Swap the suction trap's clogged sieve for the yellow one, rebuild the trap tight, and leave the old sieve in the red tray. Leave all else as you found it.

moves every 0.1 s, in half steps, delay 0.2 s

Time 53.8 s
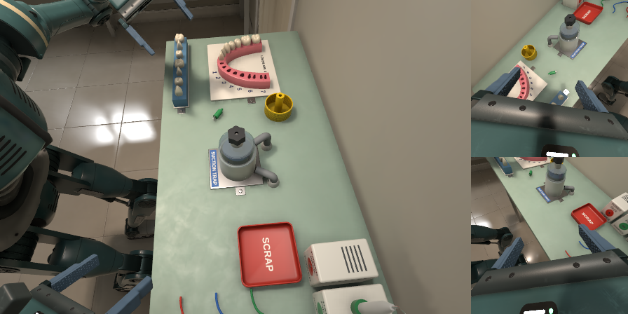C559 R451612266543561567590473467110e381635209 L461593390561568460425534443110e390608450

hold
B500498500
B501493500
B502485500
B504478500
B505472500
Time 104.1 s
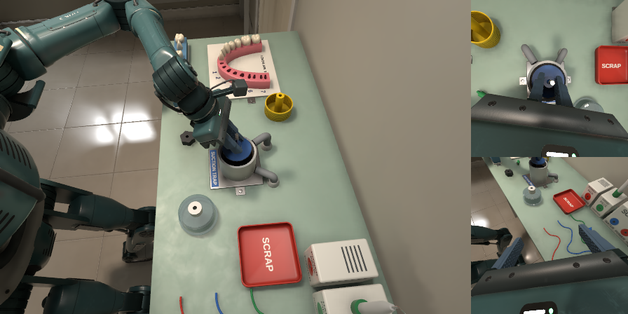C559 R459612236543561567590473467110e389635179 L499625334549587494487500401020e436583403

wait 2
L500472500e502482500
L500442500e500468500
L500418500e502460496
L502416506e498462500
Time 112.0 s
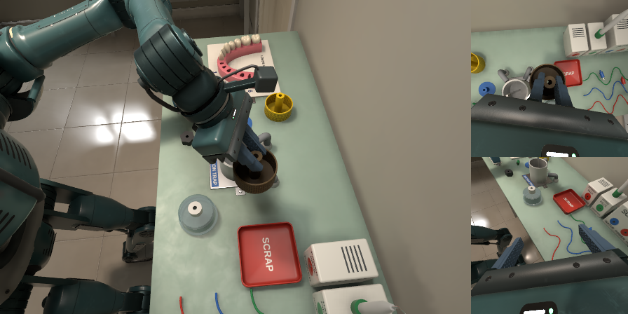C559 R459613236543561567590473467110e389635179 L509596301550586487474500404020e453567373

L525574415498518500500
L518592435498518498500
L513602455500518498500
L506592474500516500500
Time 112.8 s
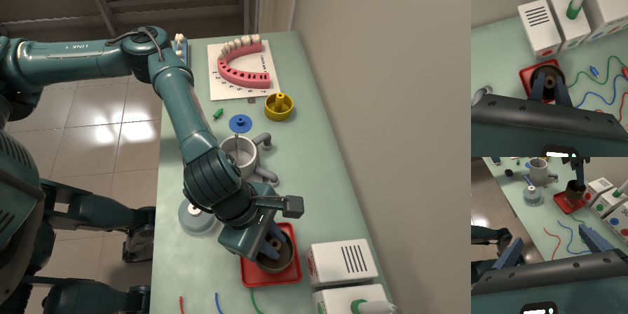C559 R459613236543561567590473467110e389635179 L516625277546586476453500412020e457582357

hold
L498518504
L496534508
L496540508
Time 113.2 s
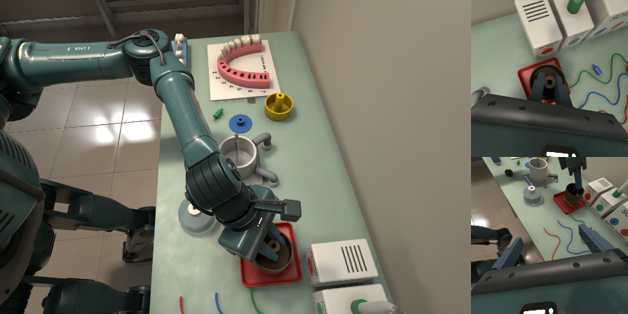C559 R459612236543561567590473467110e389635179 L516627277546585476453500412020e457583358

L498530506
L498524502
L500518500
L500510500
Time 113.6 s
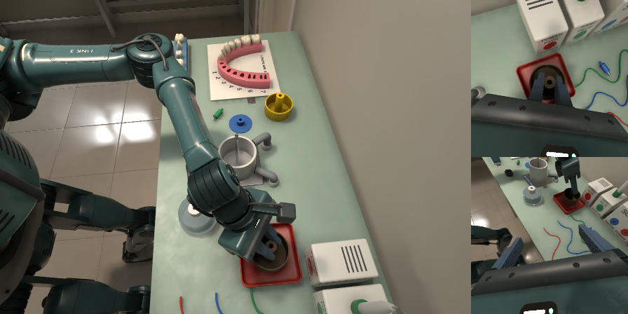C559 R459612236543561567590473467110e389635180 L515634278546585476453500412020e457586359

hold
hold
L500506500500500500514
hold
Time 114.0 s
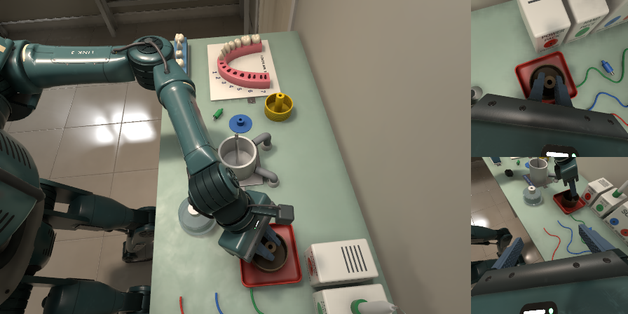C559 R459612236543561567590473467110e389635180 L515635278546585476453500412021e457587359

L500502500
hold
L500482500
L500456500
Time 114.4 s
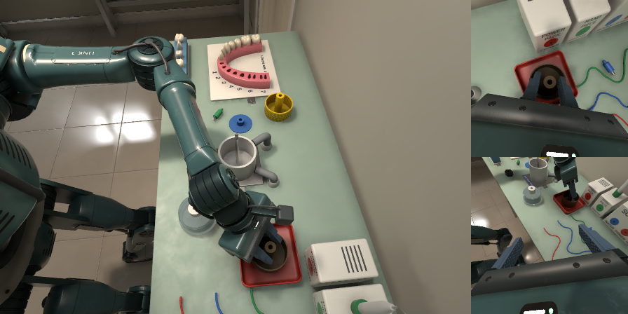C559 R459613236543561567590473467110e389635179 L515636278546585476453500412034e457587359

L503426510500492500500
L504408526500478500500
L509408551500470500510
L511422575500468500500
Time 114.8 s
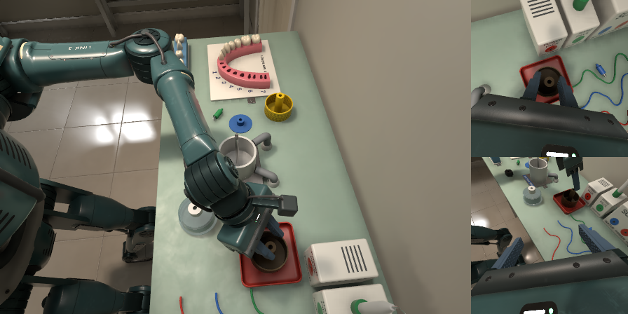C559 R459612236543561567590473467110e389635179 L515620282548585480462500408034e457580360

L516442597500470502500
L518458607500474502500
L517474611500478500500
L515484613500480500500
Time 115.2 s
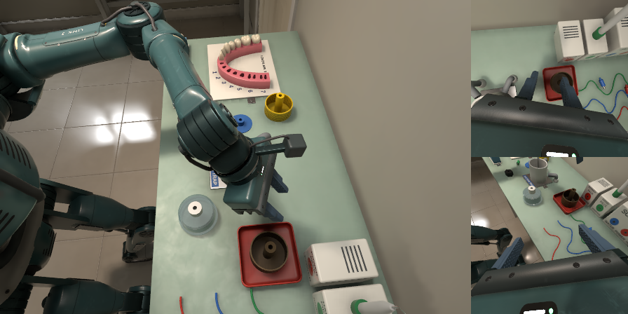C559 R459612236543561567590473467110e389635180 L518609299550586489479500402044e455574370

L517490615500480500500
L517496615502482500500e470496564
L517500615502482500500e468494560
L515500615500480500500
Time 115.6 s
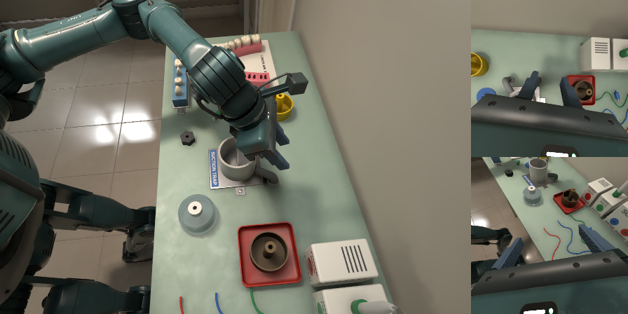C559 R459613236543561567590473467110e389635180 L522607323552585496493500400044e449573384

L517500615500478500500
L517500613500480500500
L515504613500480500500
L515508615500480500500
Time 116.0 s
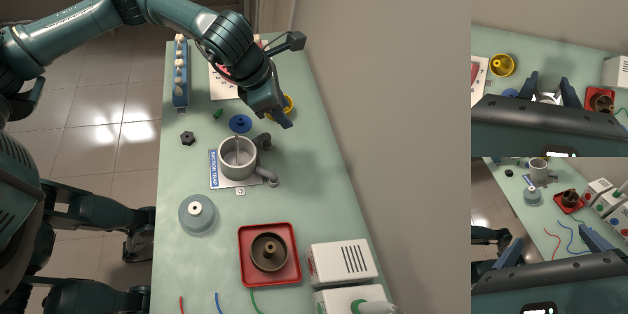C559 R459612236543561567590473467110e389635179 L525607350552585504509499400044e443573395

L515518613502480500500
L515532609502478500500
L512550597500474500500
L509570579500470500500
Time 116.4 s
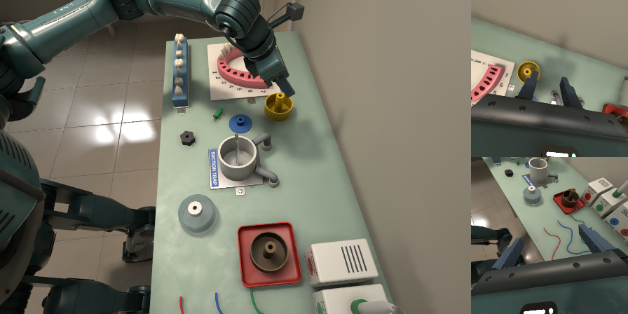C559 R459612236543561567590473467110e389635179 L528610370551585511522500402044e437576402

L505572550500474500500
L503558524500484500500
L500532506500492500500
L500514500
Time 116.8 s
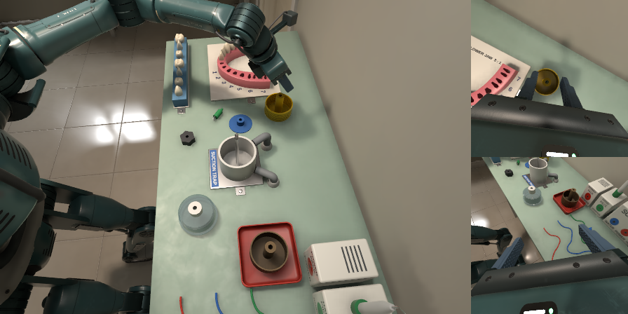C559 R459613236543561567590473467110e389635179 L529624382548586519539499408044e436581404

hold
hold
hold
L498516494502500500494
L499534490502502500500
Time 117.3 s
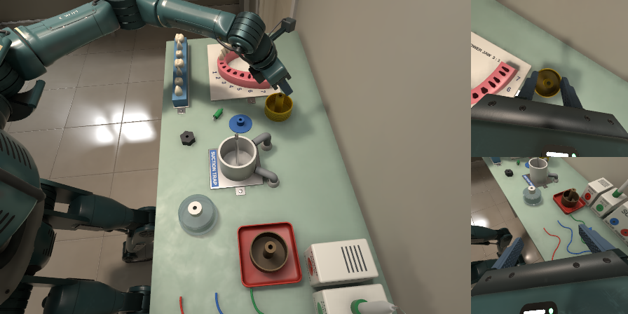C559 R459612236543561567590473467110e389635179 L529626382547586520540500408044e436582403

L498544492500502500500
L498538498
L498530500
L500522500
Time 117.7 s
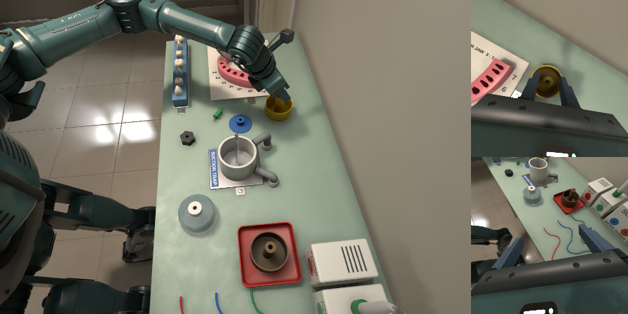C559 R459612236543561567590473467110e389635179 L529633381548586520539500408038e436585403

L502512500
hold
L500500500
L498500500500500500462
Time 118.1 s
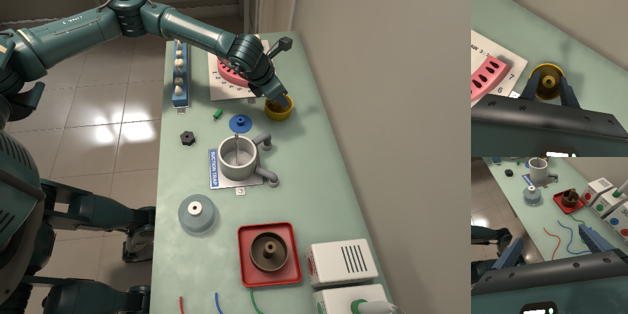C559 R459612236543561567590473467110e389635179 L529636381548586520539500408038e436587403

hold
L500500500
hold
hold
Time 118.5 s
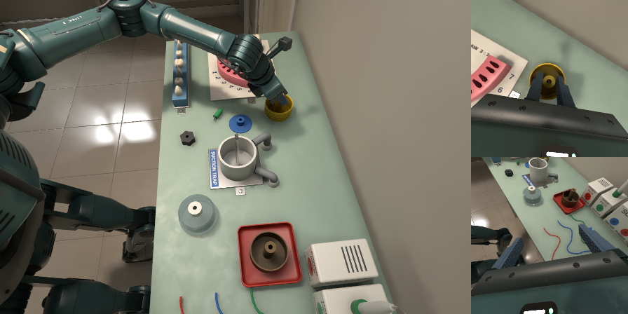C559 R459612236543561567590473467110e389635179 L529636381548586520539500408021e436587403

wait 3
L500470500500504500500e498480504
L500438498500508500500
L498408494500514500500
L493398488500518500500
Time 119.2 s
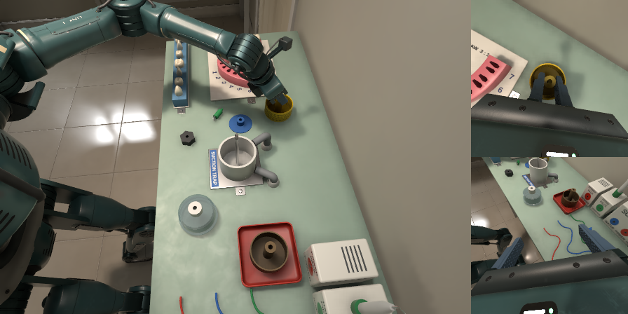C559 R459612236543561567590473467110e389635179 L529632381548585519538500407020e436583404

L486392473500522500500
L474398458500524500500
L463410442500526500500
L454426431500526500500
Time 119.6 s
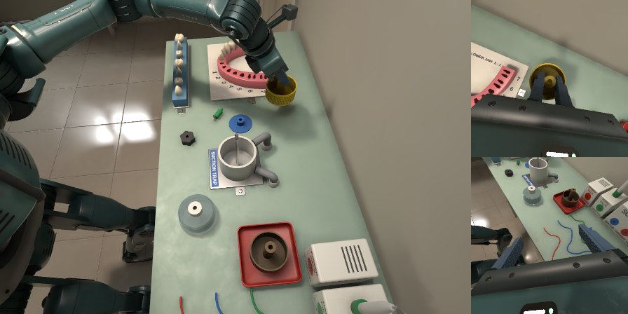C559 R459613236543561567590473467110e389635179 L527611376550585513524500403020e434575405

L447444419498524502500
L443460410498522502500
L440474406500522500500e502480494
L436486404500520500500
